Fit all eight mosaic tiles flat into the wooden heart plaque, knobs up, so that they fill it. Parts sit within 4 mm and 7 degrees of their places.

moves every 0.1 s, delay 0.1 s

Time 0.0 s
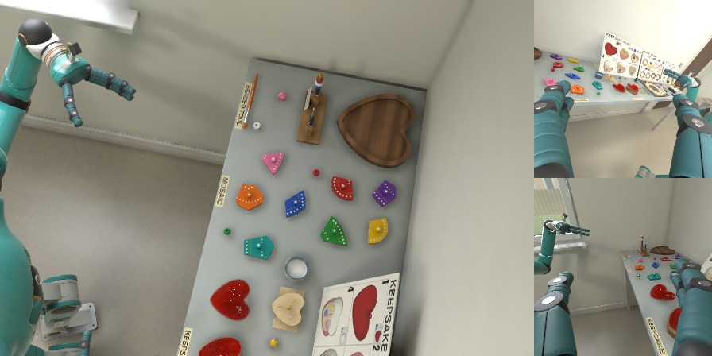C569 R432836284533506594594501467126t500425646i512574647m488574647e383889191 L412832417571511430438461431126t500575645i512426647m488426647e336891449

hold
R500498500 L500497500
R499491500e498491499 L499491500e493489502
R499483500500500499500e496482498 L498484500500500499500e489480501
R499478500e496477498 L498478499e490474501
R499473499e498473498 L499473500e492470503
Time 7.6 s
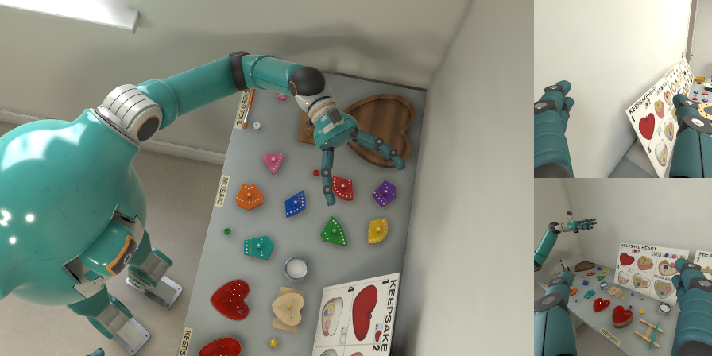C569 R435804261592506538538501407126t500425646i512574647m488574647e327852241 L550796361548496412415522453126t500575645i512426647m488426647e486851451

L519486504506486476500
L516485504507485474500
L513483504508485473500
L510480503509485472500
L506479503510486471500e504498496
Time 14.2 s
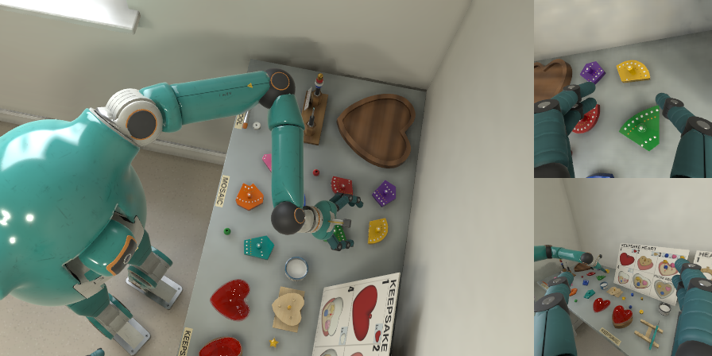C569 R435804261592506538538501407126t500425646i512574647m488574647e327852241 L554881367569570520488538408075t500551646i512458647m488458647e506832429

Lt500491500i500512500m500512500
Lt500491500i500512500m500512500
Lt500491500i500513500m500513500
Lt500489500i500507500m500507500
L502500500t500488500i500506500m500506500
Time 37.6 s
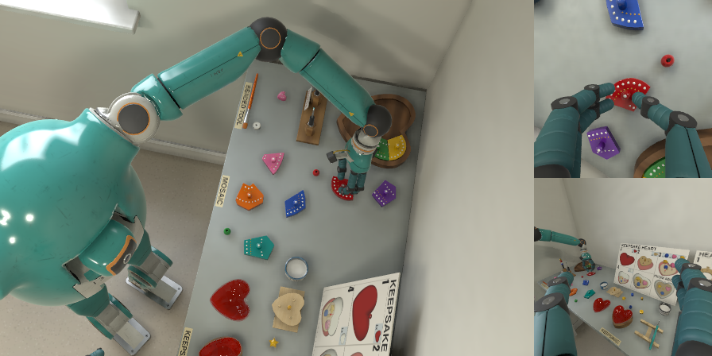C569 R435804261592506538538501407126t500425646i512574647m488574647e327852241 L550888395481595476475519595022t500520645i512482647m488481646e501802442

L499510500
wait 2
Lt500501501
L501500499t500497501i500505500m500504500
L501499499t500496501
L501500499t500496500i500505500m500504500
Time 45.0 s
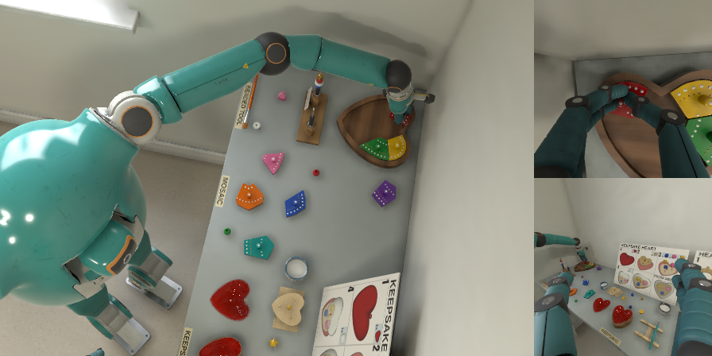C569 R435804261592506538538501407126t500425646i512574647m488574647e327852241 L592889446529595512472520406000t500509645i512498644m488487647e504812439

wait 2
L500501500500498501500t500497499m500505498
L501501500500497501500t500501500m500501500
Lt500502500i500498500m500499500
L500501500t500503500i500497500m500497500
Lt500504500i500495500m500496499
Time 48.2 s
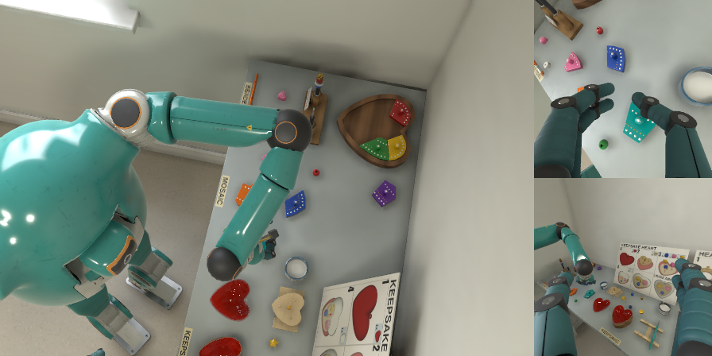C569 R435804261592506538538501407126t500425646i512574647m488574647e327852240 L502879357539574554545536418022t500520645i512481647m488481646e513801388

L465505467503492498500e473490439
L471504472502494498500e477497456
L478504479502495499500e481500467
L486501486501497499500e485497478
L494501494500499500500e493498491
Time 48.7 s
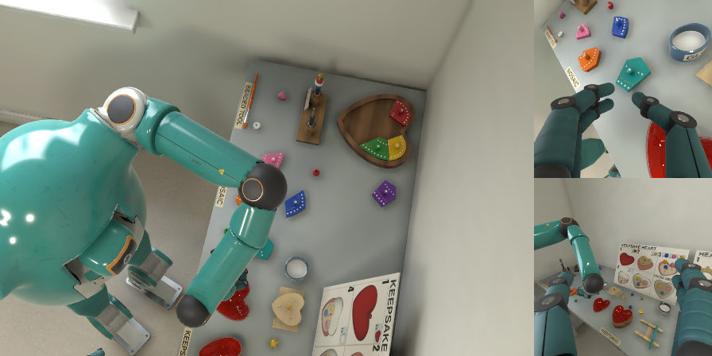C569 R435804261592506538538501407126t500425646i512574647m488574647e327852241 L486881342535569563556538427022t500520645i512481647m488481646e500796356

hold
hold
hold
L510501508
L520502517
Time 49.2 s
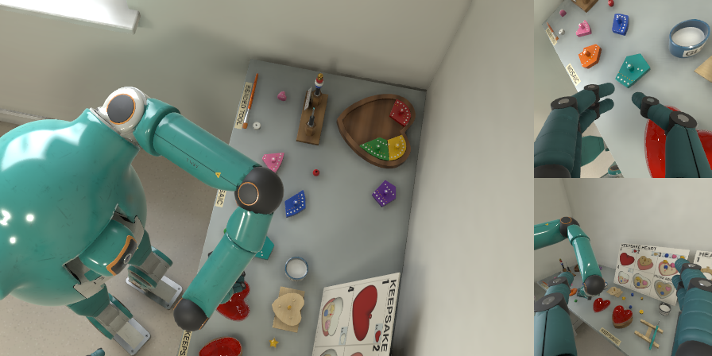C569 R435804261592506538538501407126t500425646i512574647m488574647e327852241 L486881341535569563557538427022t500520645i512481647m488481646e498795354

L526505523
L527509524
L522513520
L516516515
L509516508
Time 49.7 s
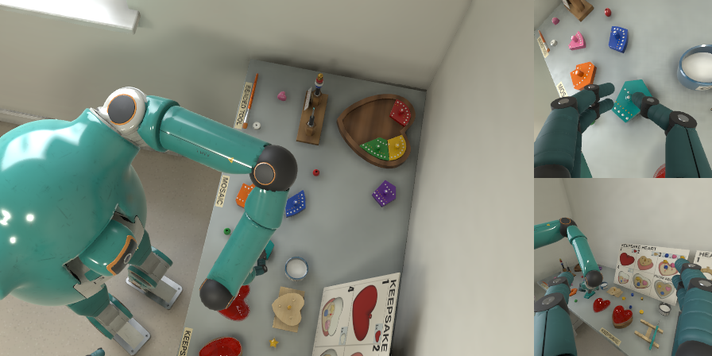C569 R435804261592506538538501407126t500425646i512574647m488574647e327852241 L498886353535569563557538427022t500520645i512481647m488481646e505796365

L503514502
L500508499
hold
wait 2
L499500500t500496501i500505500m500505500
L497499500
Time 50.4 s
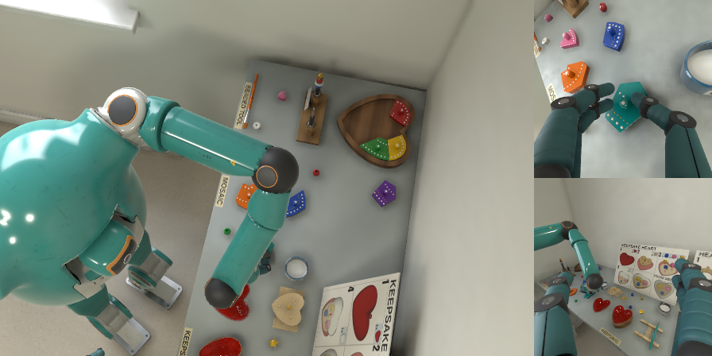C569 R435804261592506538538501407126t500425646i512574647m488574647e327852241 L500891354535569563557538427021t500519645i512481647m488481646e506799366

L498501500t500496500i500505500
L500503500t500495500i500505500m500505500
L500504500t500494500i500505500m500505500
Li500505500
Lt500501500i500505500m500501500
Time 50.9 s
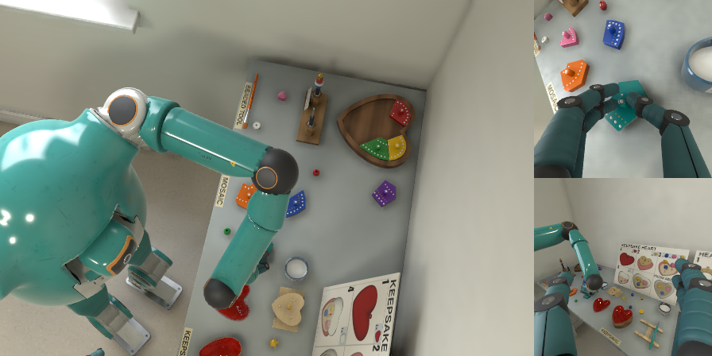C569 R435804261592506538538501407126t500425646i512574647m488574647e327852241 L499891354535569563557538427007t500512645i512488647m488487647e506800366

Li500505500m500500499
Li500505500
L500501501t500496500i500501499m500504499
Lt500493498i500502498m500507498
Lt500491497i500503497m500509497
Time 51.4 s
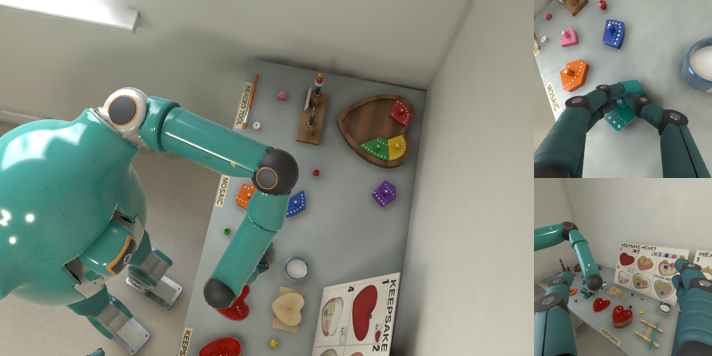C569 R435804261592506538538501407126t500425646i512574647m488574647e327852241 L499891354535569563556538427003t500510645i512494646m488486647e506800366

L500500500
L500498500t500496499i500501500m500508498
L500494500t500499499i500498501m500506498
L500489500
L500484500t500498499
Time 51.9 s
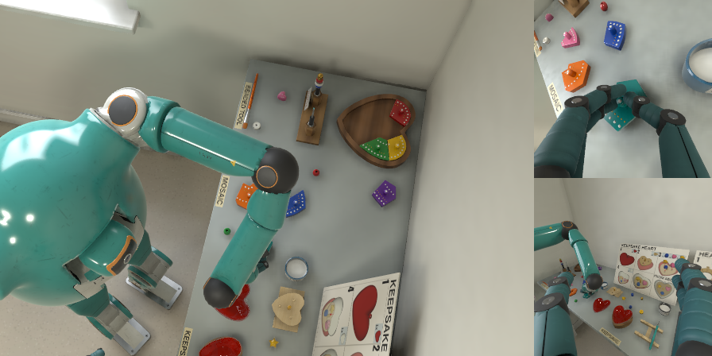C569 R435804261592506538538501407126t500425646i512574647m488574647e327852241 L499890354535569563556538427002t500510645i512496645m488486647e506799366

L500482500t500497499m500505499
L500488500
L500496500
hold
hold
L507492508500498500500
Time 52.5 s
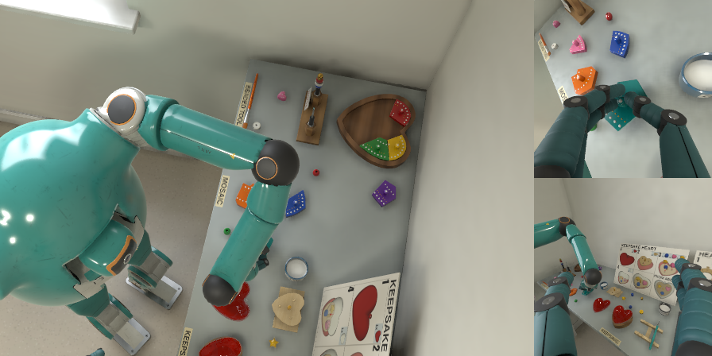C569 R435804261592506538538501407126t500425646i512574647m488574647e327852241 L499884354535569563556538427002t500510645i512495645m488487647e506795368

L516486517500495500500
L526489528500493500500e508487532
L534496536500491500500e509491539
L539498540500490500500e509495544
L541500542500490500500e507497544
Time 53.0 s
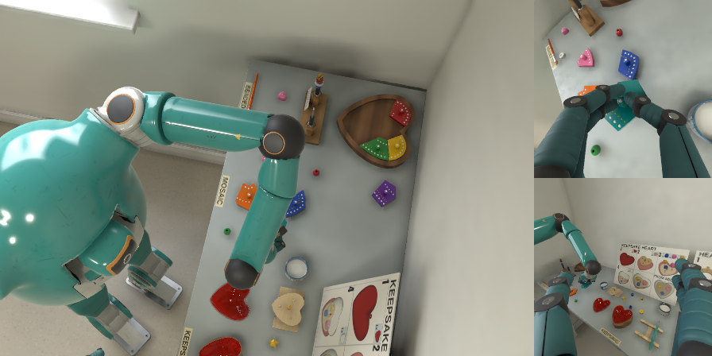C569 R435804261592506538538501408126t500425646i512574647m488574647e327852241 L509880366528569566564538433002t500510645i512495645m488487647e509790382

L541500543500490500500
L540499543500489500500t500496499m500505498
L540499543500489499500
L541500543500490499500
L541499542500490500500
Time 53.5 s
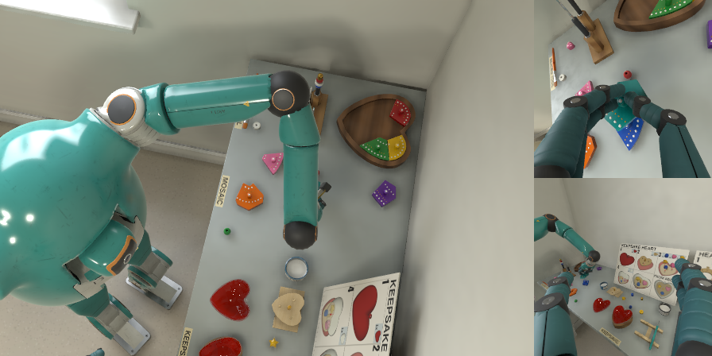C569 R435804261592506538538501407126t500425646i512574647m488574647e327852241 L531879390514569571576538448002t500510645i512495645m488487647e511790405

L540499543500490500500e499510525
L540498543500490500500t500495498i500501500m500506498
L540498543500490500500
L539500541500491500500t500494497i500502499m500507497
L537501538500491500500t500493497i500502499m500508497
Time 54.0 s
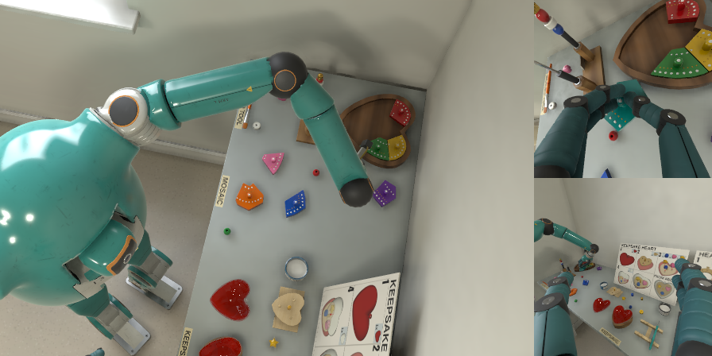C569 R435804261592506538538501407126t500425646i512574647m488574647e327852241 L553878415499570572585539464002t500510645i512495645m488487647e510795416

L532503533501492499500t500492497i500502499
L525506525500494499500t500493497m500509496
L515511515500497499500i500502499
L507514506t500495498i500501500m500509497
L503510501i500500501m500508497
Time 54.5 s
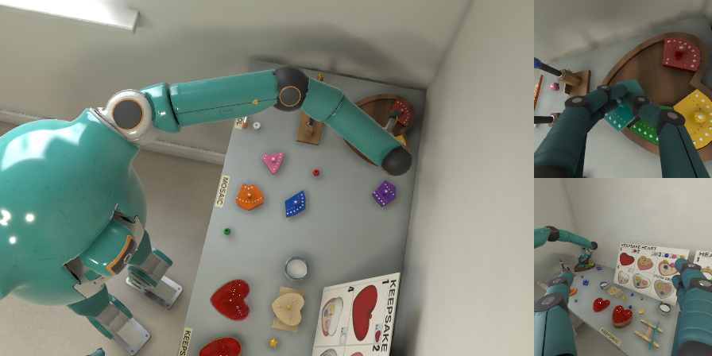C569 R435804261592506538538501407126t500425646i512574647m488574647e327852241 L568881432488569571589539476000t500509645i512497644m488486647e512805414

Lt500498499i500497501m500506498
hold
hold
L501502499500502500500
L503503499500503501500
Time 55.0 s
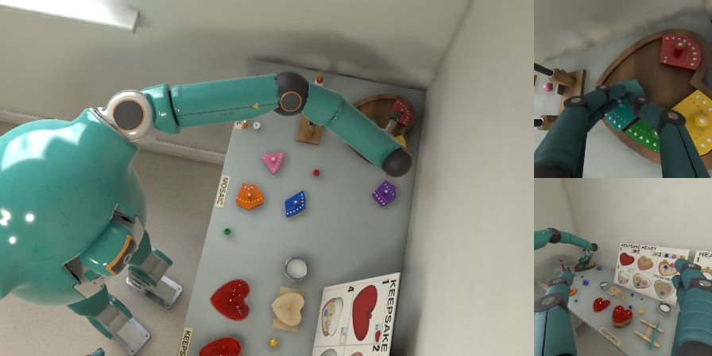C569 R435804261592506538538501407126t500425646i512574647m488574647e327852241 L568884432489569571589539476002t500510645i512495645m488486647e513807413

L502505499
L501506499
L500506500
L500506500
L500505499
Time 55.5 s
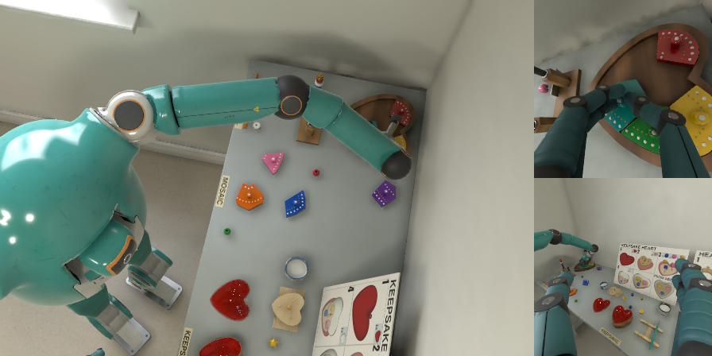C569 R435804261592506538538501407126t500425646i512574647m488574647e327852241 L569887432490569572588539474002t500510645i512494645m488487647e513809412

L500505498
L499503498
hold
Lt500496499i500501500
L500501499i500502500m500507498
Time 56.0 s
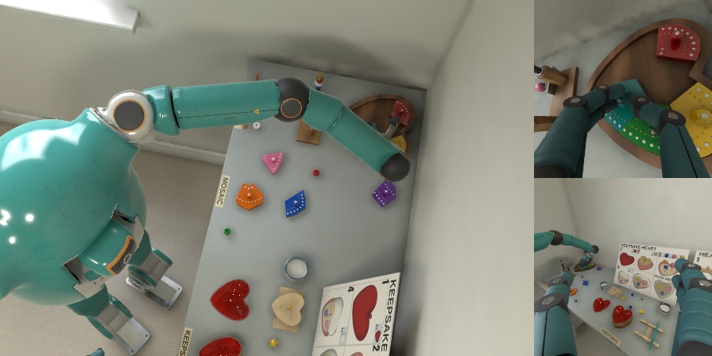C569 R435804261592506538538501407126t500425646i512574647m488574647e327852241 L569888431491569572588539474001t500509645i512495645m488486647e513811411

Lt500495498m500508497
Lm500507498
L500501499499499500500t500499499i500499500m500502499
L500501499499497500500t500501500i500498500m500499500
Lt500503500i500496500m500498500
Lt500504500i500495500m500497500
Lt500505500
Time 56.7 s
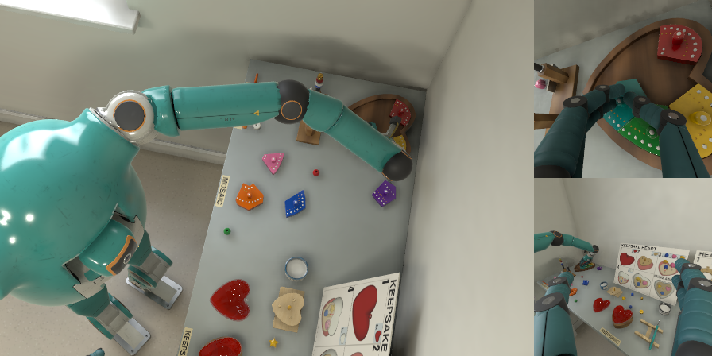C569 R435804261592506538538501407126t500425646i512574647m488574647e327852241 L569888431489570571589539476003t500509645i512494645m488484647e513812410

Lt500505501i500497500
L500499499t500508501i500495500m500498499
L500488496500502499500t500512502i500492501m500498500
L499477491498505499500t500513501i500492501m500498499
L499476475495507499500t500505501i500494501m500499500
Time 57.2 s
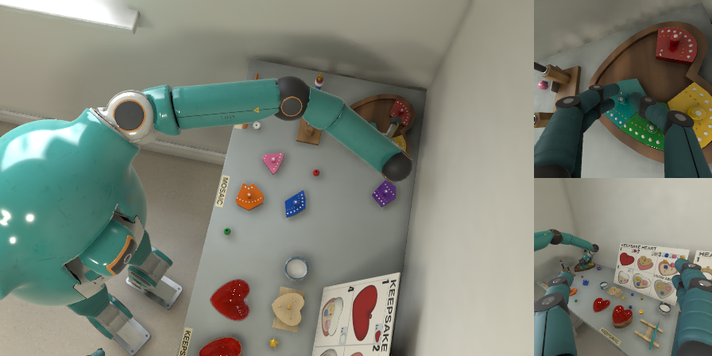C569 R435804261592506538538501407126t500425646i512574647m488574647e327852241 L569885429491570571589538473018t500519645i512486646m488481647e513809411

L499482459492509500500t500499500i500496501
L500489449491511501500t500497500
L501494446490511501500e500488486
L501499445490511502500
L500502448491510502500
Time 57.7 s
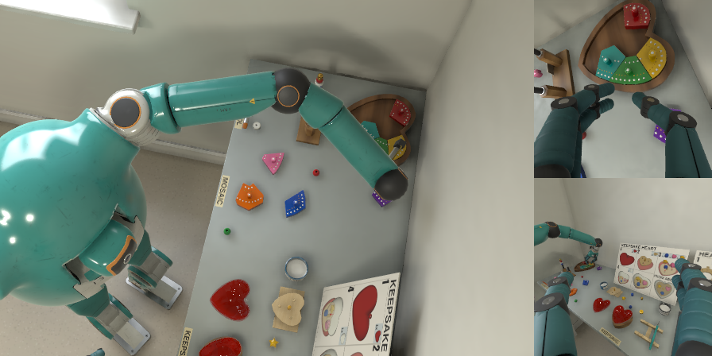C569 R435804261592506538538501407126t500425646i512574647m488574647e327852241 L570878405503581559581532451022t500520646i512481647m488481647e512799410

L500505454491509502500
L500505460492508502500
L500505469494507502500
L500504476496505501500
L500503487497503500500
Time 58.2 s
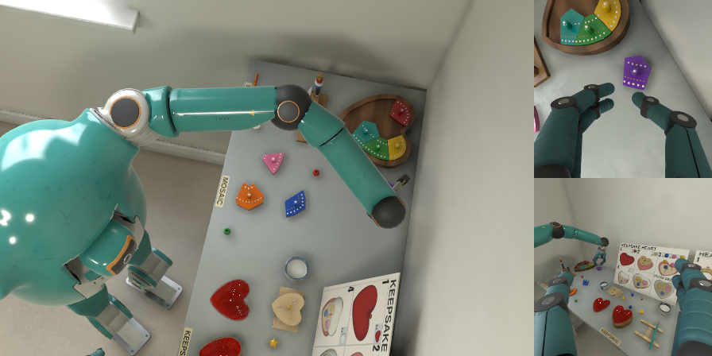C569 R435804261592506538538501407126t500425646i512574647m488574647e327852241 L570880382508588547571527435022t500520646i512481647m488481647e513800401

L500501497499501500500
hold
hold
L510503512
L520506524
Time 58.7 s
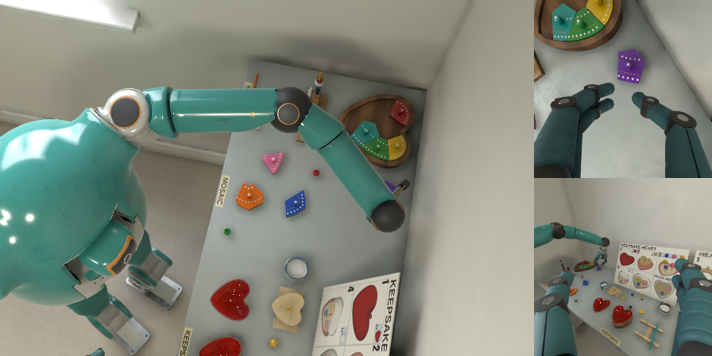C569 R435804261592506538538501407126t500425646i512574647m488574647e327852241 L571881381509589545570527434022t500520646i512481647m488481647e513800400

L522512528
L519517524
L511519513
L504517504
L500510500
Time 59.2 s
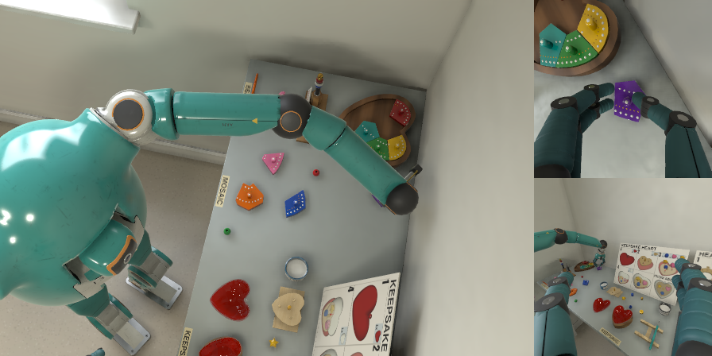C569 R435804261592506538538501407126t500425646i512574647m488574647e327852241 L579889392508589545570527434022t500520646i512481647m488481647e514808400

hold
hold
hold
L500499499t500496500i500504500m500505500
Lt500495500i500505500
L499501499t500495500i500505500m500506500
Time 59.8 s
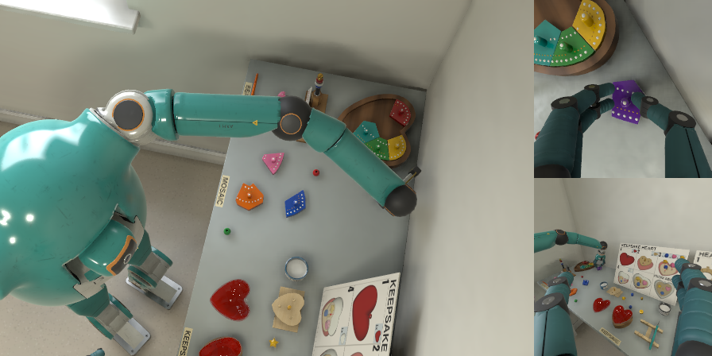C569 R435804261592506538538501407126t500425646i512574647m488574647e327852241 L579890392509589545570527434019t500518645i512482647m488482647e514810400

L499504499t500495500i500505500m500506500
L500504500t500495500i500505500m500506500
Lt500496500i500505500m500506500
Lt500501500i500505500m500501499
Li500505500
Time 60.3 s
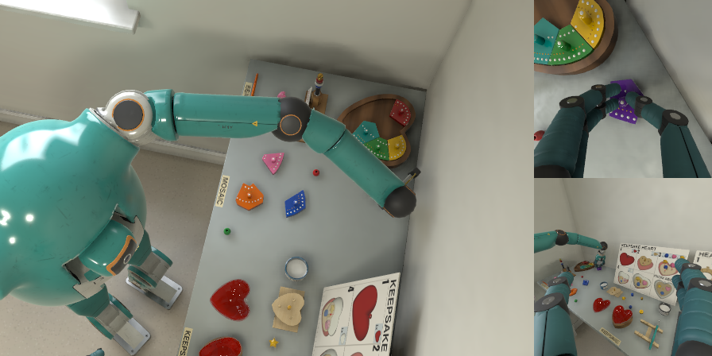C569 R435804261592506538538501407126t500425646i512574647m488574647e327852241 L579891392509589545570526434006t500512645i512490647m488488648e514810399

Li500505500
L500502500t500498500i500501499m500505499
Lt500494498i500502498m500507498
Lt500491497i500504497m500510497
L500501501t500492497
L500499501
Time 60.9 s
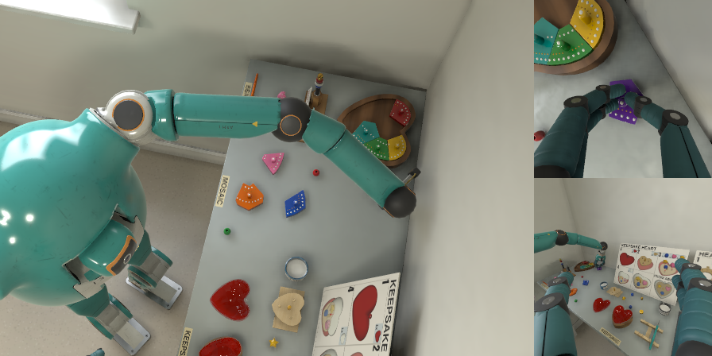C569 R435804261592506538538501407126t500425646i512574647m488574647e327852241 L579891392509589545570527434001t500510644i512496645m488488647e514811399

L500494500t500494498
L500489500t500497499i500498501m500508497
L500484500t500499500i500496502m500506498
L500482500
L500488500i500498501
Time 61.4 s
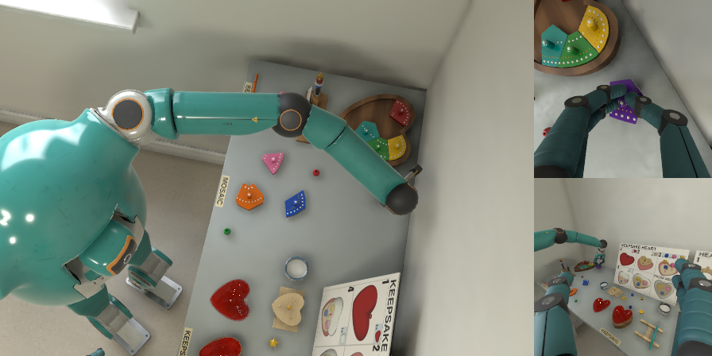C569 R435804261592506538538501407126t500425646i512574647m488574647e327852241 L579886392509589545570527434002t500511645i512495645m488488647e514808401

hold
hold
L500500500
L500498500
L499487503500503500500
L499477508500507500500
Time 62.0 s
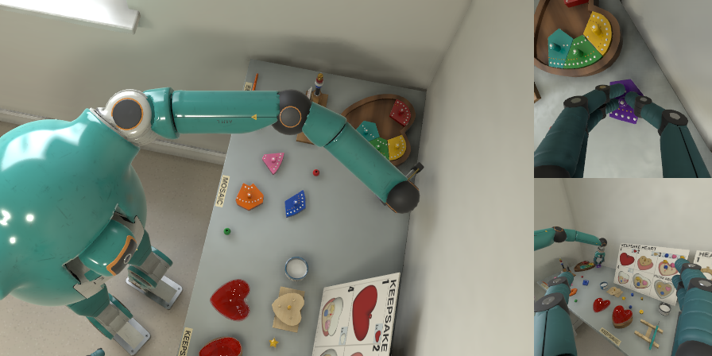C569 R435804261592506538538501407126t500425646i512574647m488574647e327852241 L579884392509589545570527434003t500512645i512494646m488488647e514806401

L498478519500517500500
L496488530500528500500
L495495536499533500500t500496498e484478557
L494498538499535500500i500501499m500506498
L494500537500535500500t500495498m500507498
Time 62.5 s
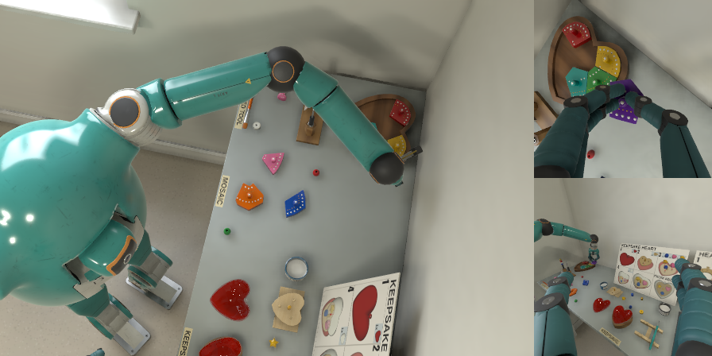C569 R435804261592506538538501408126t500425646i512574647m488574647e327852241 L578875404526589538540526412003t500512645i512494646m488488647e508793423

L495499538500535500500t500494497i500502499m500508497
L495500538501535501500t500493497i500502499
L495499538502536501500i500502499m500509496
L496499537504535502500
L496498537506534502500
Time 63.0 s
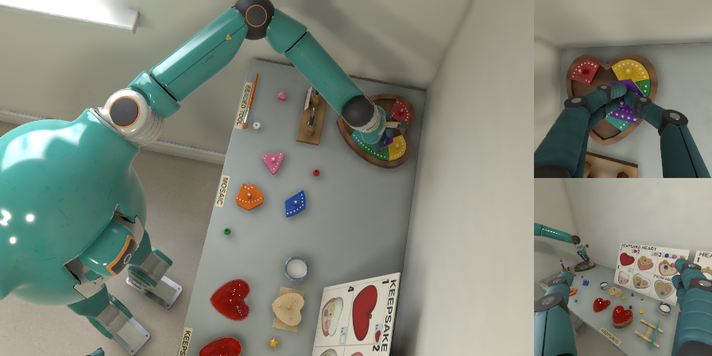C569 R435804261592506538538501408126t500425646i512574647m488574647e327852241 L575875424543589515475528407001t500510645i512496644m488488647e492791451

L496499534506533503500
L497501533506532504500
L498507527505526504500
L498512521504520503500
L499517512502512502500t500495498m500508497
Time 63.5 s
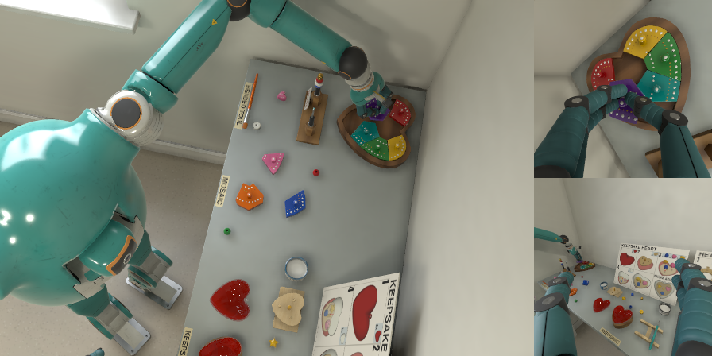C569 R435804261592506538538501407126t500425646i512574647m488574647e327852241 L573876442541591499427532440001t500510645i512497644m488488647e483792460

L500517505501505501500t500497499i500498501m500506498
L500511501t500498499i500497501
hold
Lt500498499i500498501
Lt500497499
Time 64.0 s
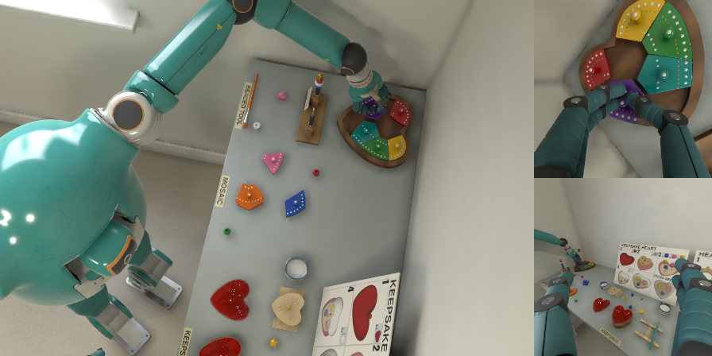C569 R435804261592506538538501407126t500425646i512574647m488574647e327852240 L572882445539592497420532449003t500511645i512495645m488488647e485792459

L500501499
L499504499500500499500
L497507500500499499500
L498508501
L499507500
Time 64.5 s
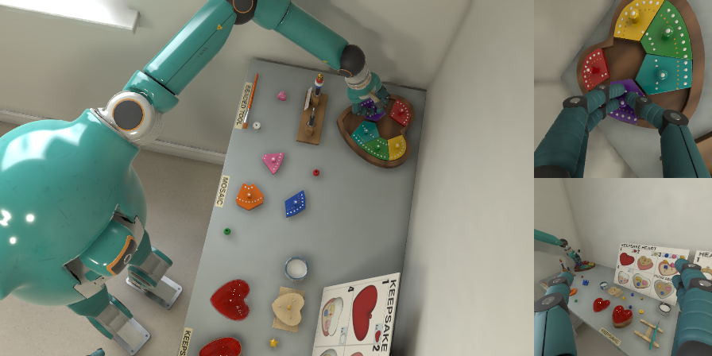C569 R435804261592506538538501407126t500425646i512574647m488574647e327852240 L572884445539592497421532448003t500512645i512494645m488489647e485793459

L500505499
L500503498
L499504499496500499500
L498505502492501498500
L498505504490500498500
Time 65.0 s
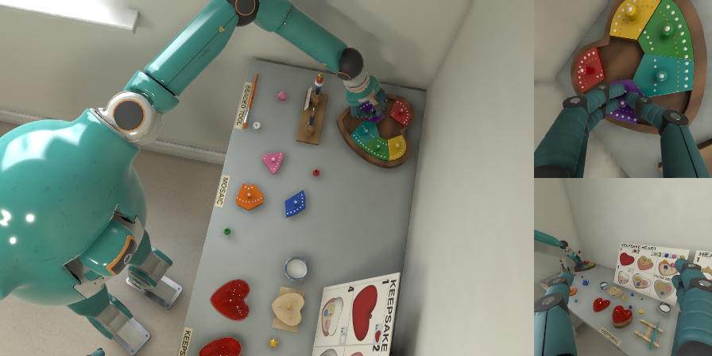C569 R435804261592506538538501407126t500425646i512574647m488574647e327852240 L571887444540591495421531448003t500512645i512494645m488488647e486793458

L499504504490500498500
L500502503494500498500
hold
Lt500496499i500501500
Lm500507498
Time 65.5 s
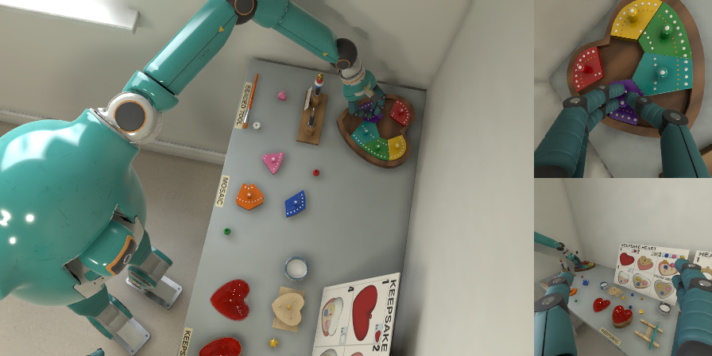C569 R435804261592506538538501407126t500425646i512574647m488574647e327852241 L571888445543589483422527444003t500511645i512494645m488488647e485793459

Lm500505498
L500501501500499500500t500499500m500502500
L500501500500497500500t500501500i500498500m500499500
Lt500503500i500497500m500498500
Lt500504500i500495500m500497499
hold
Lm500498500
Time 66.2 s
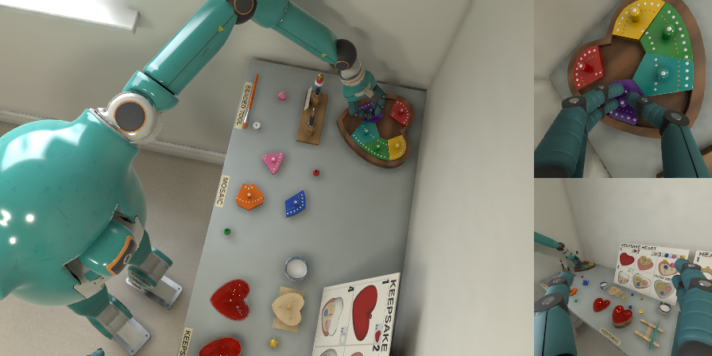C569 R435804261592506538538501407126t500425646i512574647m488574647e327852241 L571888445544589484423527442006t500513645i512492645m488487647e484793459

L500499500t500506500i500495500m500496500
L499489497500503501500t500510501i500492501m500495500
L497478490500506500500t500510501i500492501
L493477475500510500500t500503501
L488482461500514500500m500499500
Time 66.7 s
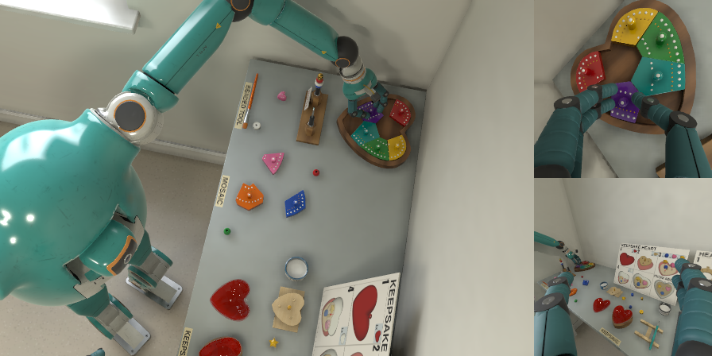C569 R435804261592506538538501407126t500425646i512574647m488574647e327852240 L570884443542589482421527445021t500521645i512484646m488481647e482792461

L485487453500516500500t500498500
L482491450500517500500
L477494451500519500500t500499500
L471497455500520501500i500499500
L464500461500519501500
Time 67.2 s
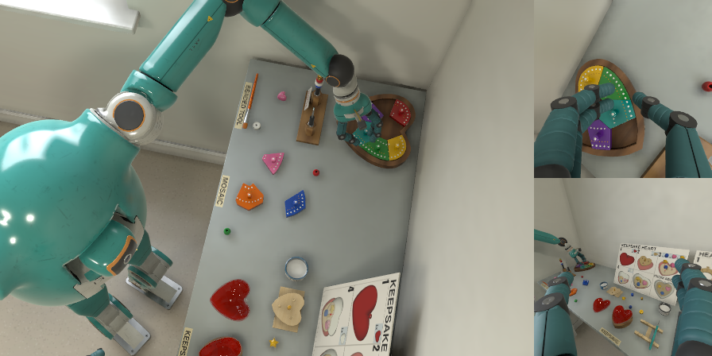C569 R435804261592506538538501407126t500425646i512574647m488574647e327852240 L561877418535589471408527472023t500521646i512482646m488481647e480791462

L458503467499519500500
L454505475499518500500e487502510
L454506481500517500500
L459505484500515501500
L463507488500513501500
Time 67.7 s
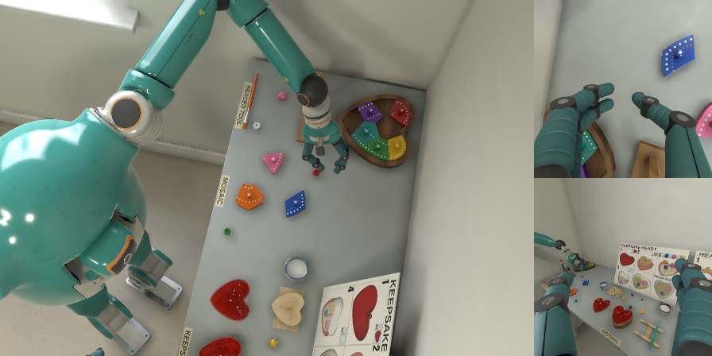C569 R435803261592506538538501408126t500425646i512574647m488574647e327852241 L538878401523589460404528506023t500520646i512481646m488481647e474791466

L471505490500510500500
L478503493500507501500
L488501496500504501500
hold
hold
